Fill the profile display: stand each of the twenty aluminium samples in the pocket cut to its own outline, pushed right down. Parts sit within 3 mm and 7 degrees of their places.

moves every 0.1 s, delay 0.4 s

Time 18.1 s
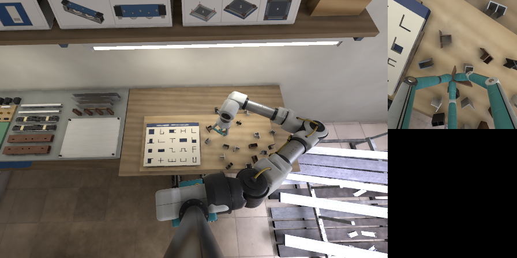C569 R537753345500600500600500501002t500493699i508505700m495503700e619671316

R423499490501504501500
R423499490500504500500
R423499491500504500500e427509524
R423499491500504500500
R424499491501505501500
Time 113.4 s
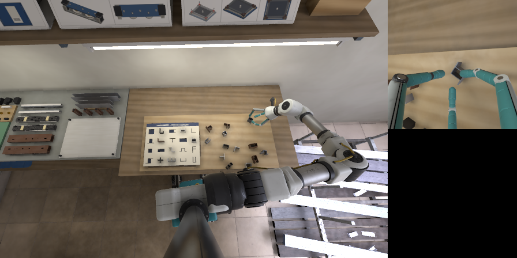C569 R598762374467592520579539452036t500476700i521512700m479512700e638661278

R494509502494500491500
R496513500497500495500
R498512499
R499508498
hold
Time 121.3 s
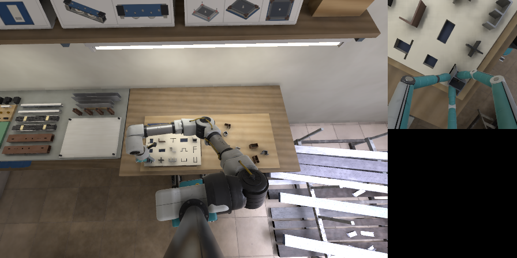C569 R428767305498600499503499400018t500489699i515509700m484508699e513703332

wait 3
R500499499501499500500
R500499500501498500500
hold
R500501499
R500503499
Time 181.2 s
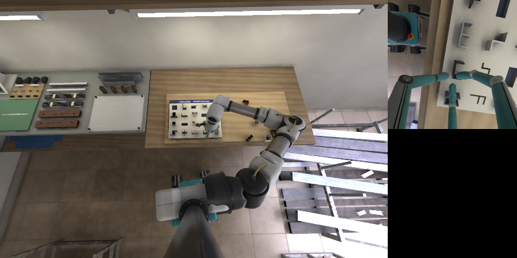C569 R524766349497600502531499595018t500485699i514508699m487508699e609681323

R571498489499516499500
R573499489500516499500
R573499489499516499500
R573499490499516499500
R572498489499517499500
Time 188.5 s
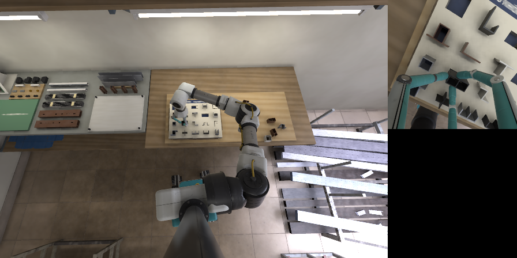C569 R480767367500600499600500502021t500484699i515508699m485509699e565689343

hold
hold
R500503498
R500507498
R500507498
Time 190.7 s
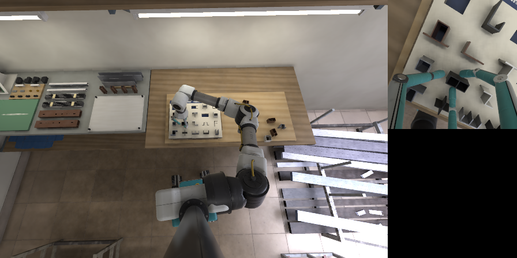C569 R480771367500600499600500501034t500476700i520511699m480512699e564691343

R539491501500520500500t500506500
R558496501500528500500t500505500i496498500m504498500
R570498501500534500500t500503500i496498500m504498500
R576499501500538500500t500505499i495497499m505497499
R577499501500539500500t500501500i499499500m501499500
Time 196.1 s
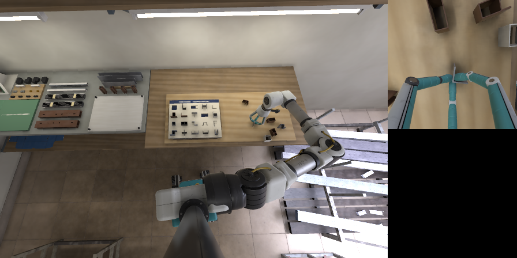C569 R605773373500600500442500419002t500495699i508505699m493504699e632671293

R461466513500474500500
R449478517500466500500
R442490519500460500500e480513535
R440495521500458499500
R439497521500457499500
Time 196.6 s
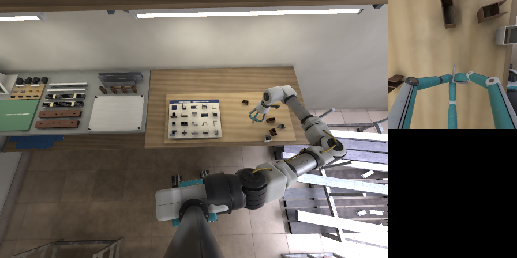C569 R600762375500600500452500412002t500495699i508505699m493504699e632669293

R439498521500457499500
R438499521500457500500
R439499521500458500500
R439498520501458500500
R439498520501458500500
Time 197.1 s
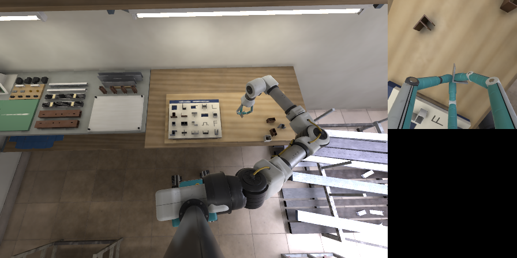C569 R576759384501600500510500401002t500495699i508505699m493504699e624674307

R439499520501457500500
R442501520501459500500
R450508517501465500500
R461515512501473500500
R475519507501483500500
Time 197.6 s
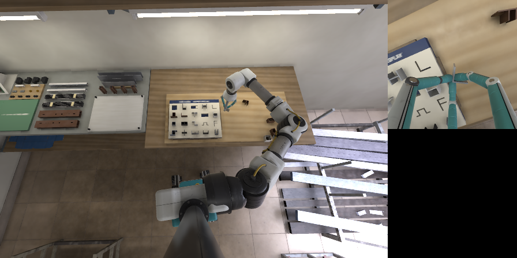C569 R550759393501600501568500426002t500495699i508505699m493504699e609679323

R487518503501491500500
R495512500
hold
hold
hold
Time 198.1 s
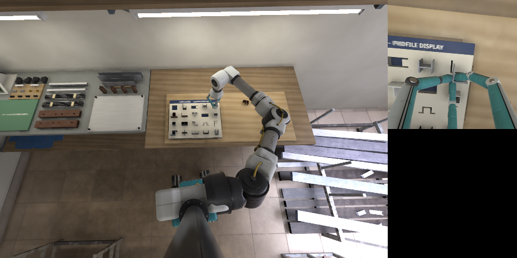C569 R533764399501600501592500462002t500495699i508505699m493504699e595683334

R499499500500500500500
hold
R499500500500499500500
R499501499
R499502499
R499503499
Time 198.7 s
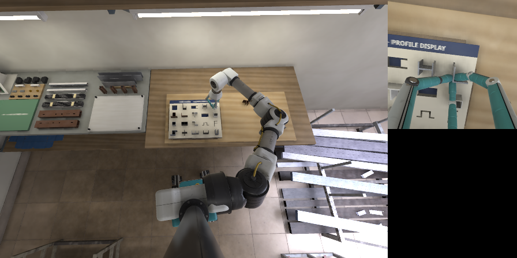C569 R532767399500600502593500463002t500495699i508505699m493504699e593684334

R499502499i493496497m505497498
hold
hold
hold
R499503498
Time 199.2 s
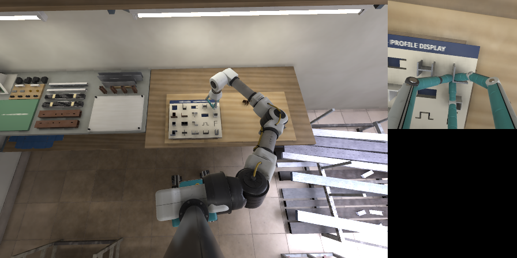C569 R532768400500600502593500464002t500495699i508505699m493504699e593684334

R499507498
R499507498
R499505498t500503499i495497498m504498499
Rt500501500i498499500m501499500
Rt500499500i501500500m499500500
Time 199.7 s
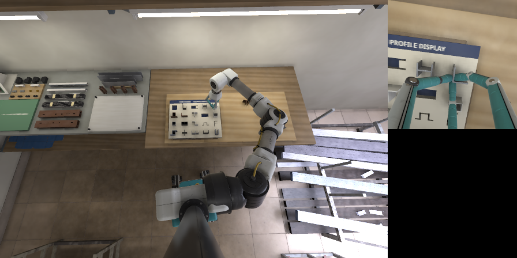C569 R532769400500600502593500464002t500495699i507505699m493504699e593685334

Rt500499500i501501500m499501500
Rt500498500i502501500m498501500
Rt500497500i502501500m498502500
Rt500493500i504502500m496503500
Rm497501500
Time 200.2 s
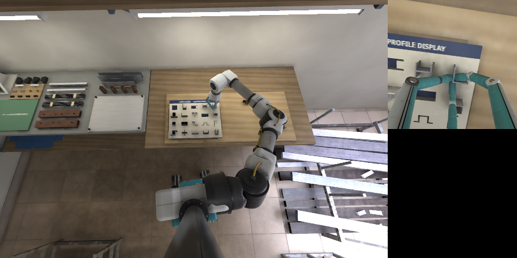C569 R532771399500600502593500464004t500494700i508505699m493504699e593686334

Ri501500500
Rt500499500m499500500
hold
hold
R500498500
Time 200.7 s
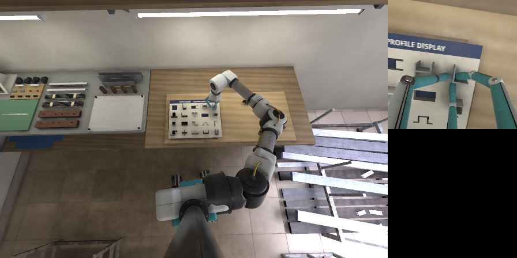C569 R532771399500600502593500464015t500487700i512508699m488507699e593686334

hold
hold
R499499499
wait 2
R499490498
R500482498
R503475498
R509477496500499500500t500497500i503501500m498501500
R523483493500497500500t500492500i507504500m493504500
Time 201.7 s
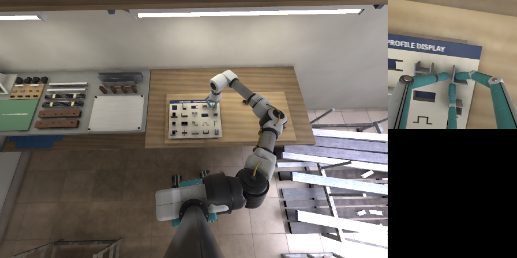C569 R532771400500600502593500464016t500486700i512507699m487507699e592686334

R540491489499494500500t500488500i511506500m490506500
R558497484499492500500
R570499481499490500500
R577499480500489500500i501501500
R578498479500489500500
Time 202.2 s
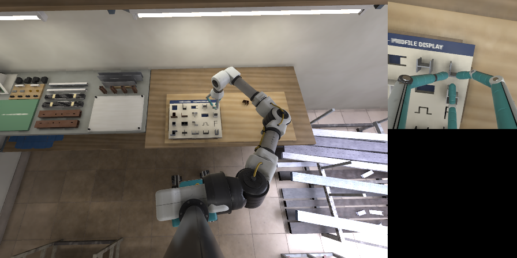C569 R536763399500600502594501465023t500482700i515509699m485509699e597682332

R579498479499489500500
R578498479499489500500
R578498479499489500500
R578498479500489500500
R578498479500489499500
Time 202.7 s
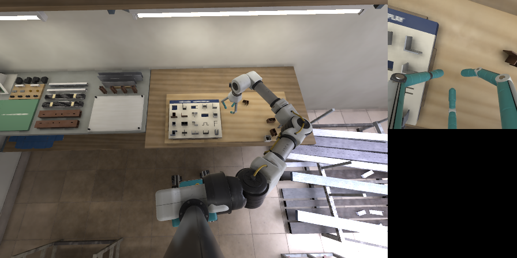C569 R565763392500600501598500479041t500473700i523513699m477513699e615678318

R578498479500489499500
R577498480500489500500
R575499480499489500500
R564502483500491500500
R550506486500493499500
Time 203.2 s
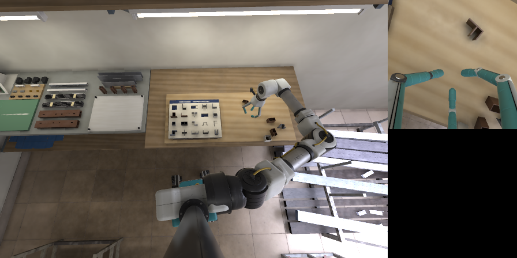C569 R598763383500600501600500496041t500473700i523513699m477513699e629670301

R530508491500495499500
R515508495
R505505498
hold
hold
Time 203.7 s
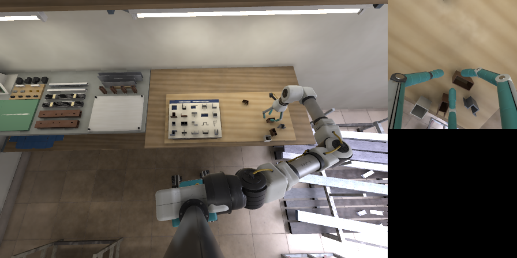C569 R628764377499600500599501510041t500473700i523513699m477513699e634665290

hold
R498502498
R498506499
R498511499
R499514499
R499512499
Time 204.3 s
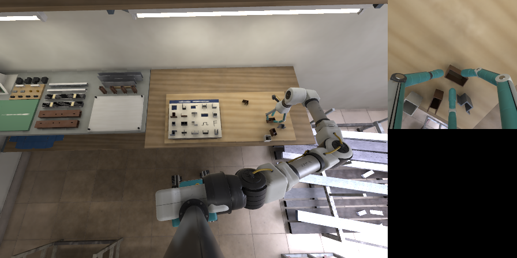C569 R633767375500600500599500513041t500473700i523513699m477513699e634665290

R499509499
hold
hold
hold
Rt500503500i498499500m502499500
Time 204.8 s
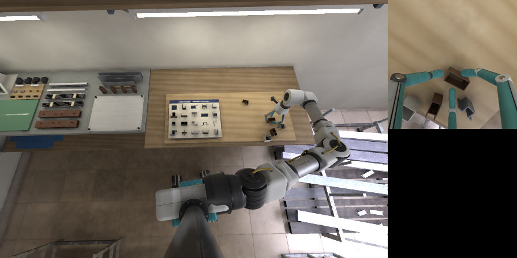C569 R632771375500600500599500513041t500473700i523513699m477513699e633667291

Rt500506500i496498500m504498500
Ri496498500m504498500
Rt500505500i496498500m504498500
Rt500504500i496498500m504498500
Ri496497500m504498500
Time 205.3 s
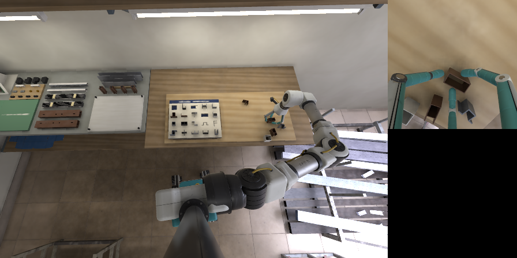C569 R633773375500600500599500513038t500475700i522513699m478513699e633668291

Rt500504498i496497498m505497498
Rt500505498i495497498m506497498
hold
Rt500502499i494498498
hold
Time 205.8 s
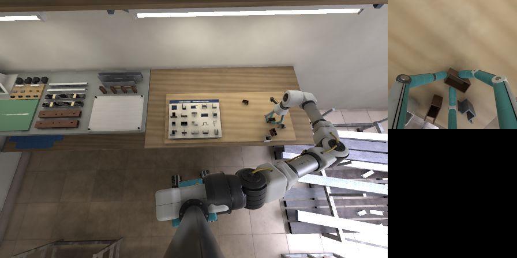C569 R633773375500600500599500513027t500481700i518510700m483510700e633668291

hold
Rt500502500i494499499
hold
hold
hold
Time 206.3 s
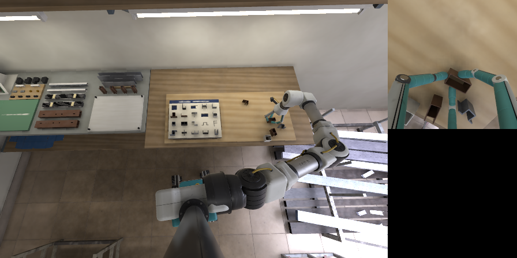C569 R633773375500600500599500513025t500483698i517509699m483509699e633668291

R497490499
R494479499
R483466500m506499498
R469459501
R450465503500501500500
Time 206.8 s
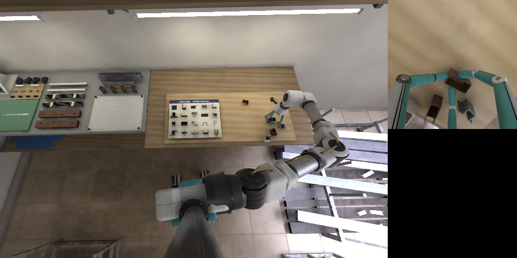C569 R632773375500600500599500513025t500483699i517510699m483509699e633668291

R435478505500502500500
R425490506t500501500e491507520
R422495506499502500500i493498498
R420497506499502500500
R420498506
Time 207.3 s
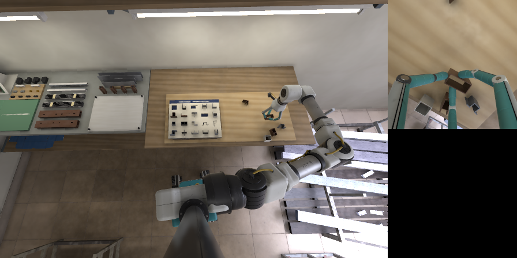C569 R621760377500600500599500512025t500483699i517510699m483510699e634664290

R420499506500502501500
R420499505500502501500
R421499505
R421498506500502500500m507498498
R420498506i493499498
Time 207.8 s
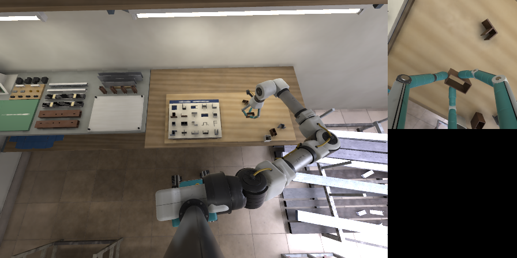C569 R587759379501600500600499510025t500483699i517510699m483510699e629669300

R420498506500502500500e460514540
R420498505500502500500
R422499505i494499498m506499498
R424499505501502500500
R430501505
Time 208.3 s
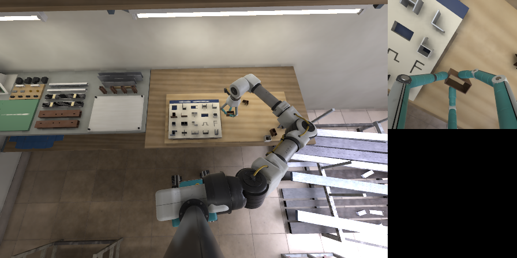C569 R554759382500600499600500507025t500483699i517510699m483510699e616677316

R445507504i493498498m507498498
R462515502
R480520500500501500500
R492519499m507499499
R497512499
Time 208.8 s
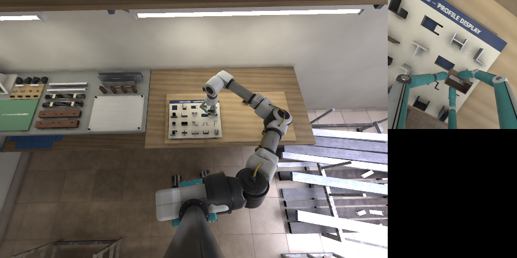C569 R522759384500600500600500504025t500483699i517510699m483510699e596683332

hold
hold
hold
hold
R499500498
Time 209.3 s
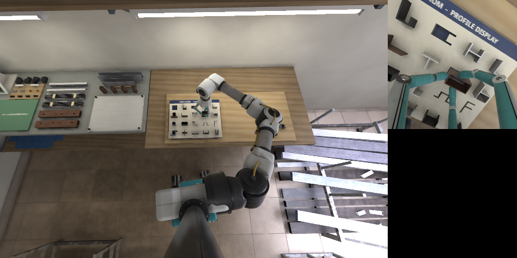C569 R515766385500600499600500503025t500483699i517510699m483510699e588687336

R499501498
R499503498m507498498
R499504499
R499503499
hold
Rt500501500
Ri494499499
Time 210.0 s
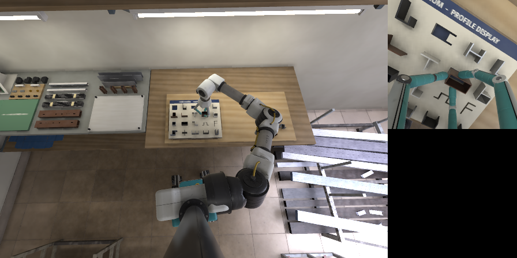C569 R515767385500600499600500503025t500483699i517510699m483510699e588687336

hold
R499499499
R499503499i492498498
R499506499
R499506498i493498498
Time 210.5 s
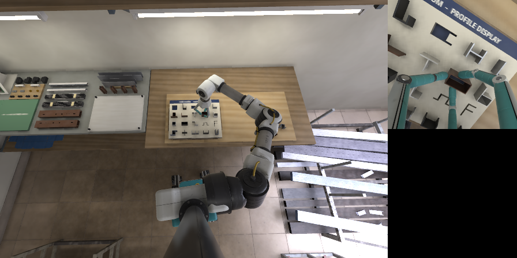C569 R515768385500600499600500503025t500483699i517510699m483510699e588688335

R499504499t500500499i495499499m505499499
Rt500500499i498500500m502500500
Rt500499500i501500500m499500500
Rt500499501i501501500m499501500
Rt500498501i502501500m499501500
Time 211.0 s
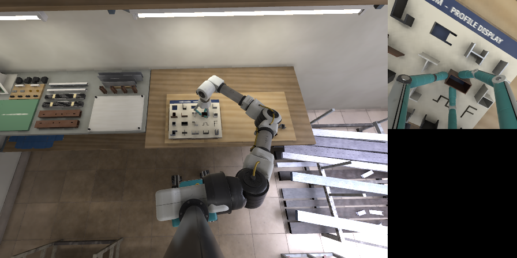C569 R515770385500600499600500503025t500483699i517510699m483510699e588688335

Rt500497500i502502500m498502500
Rt500493500i505503500m495503500
Rt500493500i503502500m496502500
hold
hold
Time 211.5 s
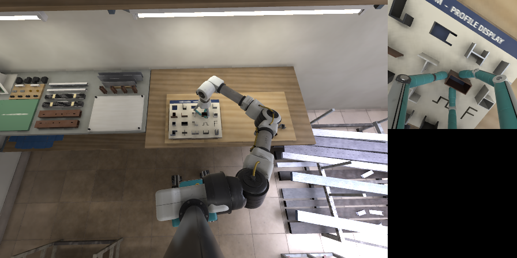C569 R515771385500600499600500503029t500481699i519511699m481511700e588689335

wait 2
R500490499
R501482498
R507476496
R516478491t500497500i503501500m497501500
R533485485t500492500i507504500m493504500
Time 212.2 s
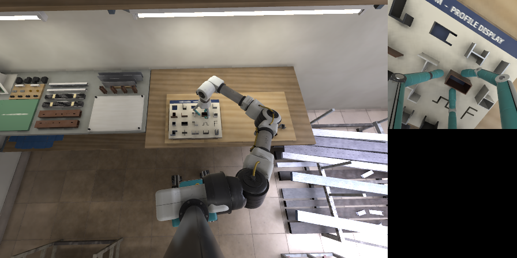C569 R515771385500600499600500503041t500473699i523514699m477513700e588689335

R548492479
R562497474i504502500
R569499471
R571498470
R571498469
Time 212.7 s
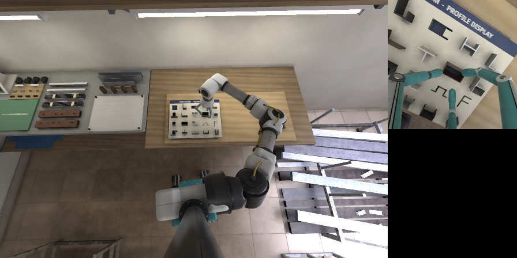C569 R520763383500600500600500503048t500469700i526515700m474515700e594685333

R571498469
R572499469
R571499469
R571498470500501500500
R571498469
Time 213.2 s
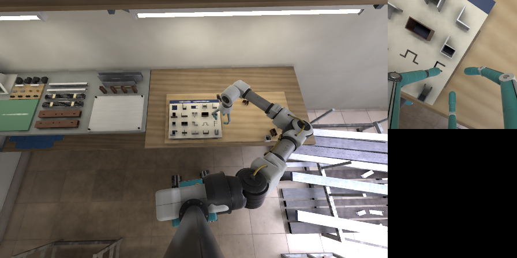C569 R549763372500600500600500503056t500465699i530517700m470517700e617679316

R572498470
R572499470
R571499470
R571498470
R568499471
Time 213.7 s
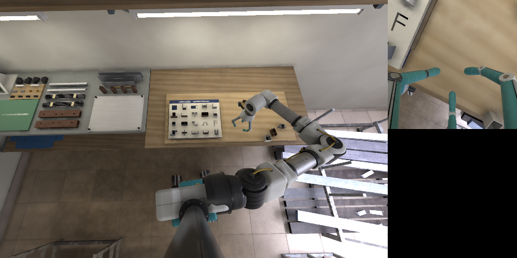C569 R580763359500600500600500503056t500465699i530517700m470517700e634667292

R558502475
R546505480
R528508487
R514508493
R504506497
